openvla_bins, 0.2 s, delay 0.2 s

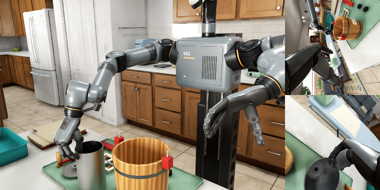R -230 208 829, 22 86 46, -61 49 -62, 0, tips 17 40 122, 24 53 124, 6 53 124, -13 41 58. L 224 101 585, -32 86 -41, 88 10 -47, 96, tips 17 13 122, 29 -106 123, 6 -107 125, -18 -107 121. Camera 576, -3 -96 -26

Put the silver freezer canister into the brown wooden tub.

127 92 118 129 130 128 0 128 128 128 128 128 128 128 128 128 128 128 128 128 128 128 128 128 128 255 128 128 128 128 128 128 128 128 128 128 128 128
